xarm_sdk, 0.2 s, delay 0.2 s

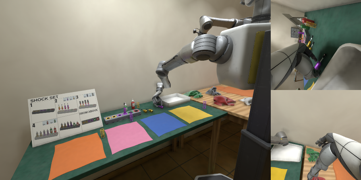R 561 31 498, 0 0 -100, 100 0 0, 104, tips 9 -10 133, 25 112 135, 7 113 135, -11 113 131. L 568 354 19, -58 -25 -78, 40 -92 0, 20, tips 14 -25 134, 16 -76 136, 7 -47 80, -11 -43 71. Base. Camera -537 626 482, 97 -4 -25, -6 -100 -6
right.set_servo_cartesian([561.5, 30.5, 498.2, -179.9, 0.1, 90.0])
right.set_gripper_position(850)
right.move_thumb(8.8, -9.9, 133.1)
right.move_index(24.9, 112.2, 134.9)
right.move_middle(6.5, 112.7, 135.4)
right.move_ring(-11.4, 113.1, 131.4)
left.set_servo_cartesian([568.0, 353.9, 18.7, 179.8, 39.0, 23.3])
left.set_gripper_position(163)
left.move_thumb(14.4, -25.4, 134.1)
left.move_index(16.1, -76.4, 135.8)
left.move_middle(6.5, -46.6, 79.9)
left.move_ring(-10.8, -43.5, 71.0)
base.move(0.0, 0.0, 0.0)

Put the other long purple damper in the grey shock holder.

right.set_servo_cartesian([561.4, 30.6, 498.2, -179.9, 0.1, 90.0])
left.set_servo_cartesian([567.9, 353.8, 16.0, 179.9, 38.9, 23.3])
left.set_gripper_position(158)
left.move_thumb(14.3, -26.9, 134.0)
left.move_index(16.0, -73.6, 135.7)
left.move_middle(6.2, -47.4, 79.4)
left.move_ring(-10.8, -43.5, 71.1)
